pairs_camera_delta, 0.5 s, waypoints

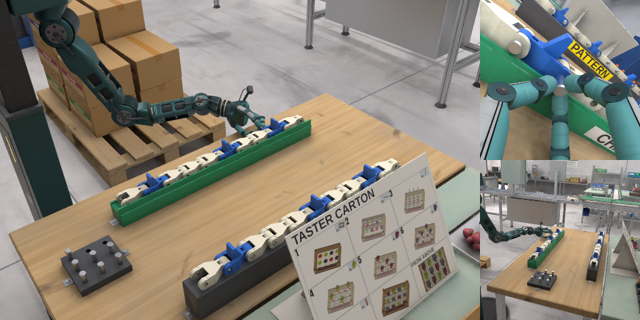R 62 -107 1595, 60 45 -66, -79 23 -56, 10, tips 0 -13 152, 12 7 152, -11 6 152. Base. Camera 921, -4 -80 -59

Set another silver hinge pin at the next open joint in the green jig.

position x=+1 y=+1 z=-2 rotation rx=+0.1 ry=+0.0 rz=+0.0 grip=+4 thumb thumb_x=+0 thumb_y=-3 thumb_z=+0 index index_x=+2 index_y=+2 index_z=+0 middle middle_x=-2 middle_y=+2 middle_z=+0 | base forward=+0 left=+0 turn_left=+0.0
